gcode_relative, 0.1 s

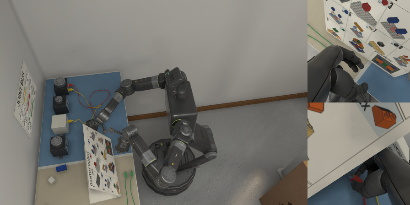R 615 2 33, 1 -23 -97, 98 21 -4, 2, tips 15 35 124, 16 58 125, 6 45 62, -10 42 56, -22 42 51. L 416 223 234, 12 -64 -76, -35 -74 57, 31, tips 15 -24 124, 23 -70 125, 6 -70 125, -10 -41 66, -21 -39 60. Base. Camera 326 1000 1652, -9 -60 -79, -99 10 3

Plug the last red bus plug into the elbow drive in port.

T1 G91 G1 X-2.8 Y-15.9 Z11.4 A1.4 B1.3 C-2.8 S0.0
T2 G91 G1 X0.0 Y0.0 Z0.0 A0.0 B0.0 C0.0 S31.3
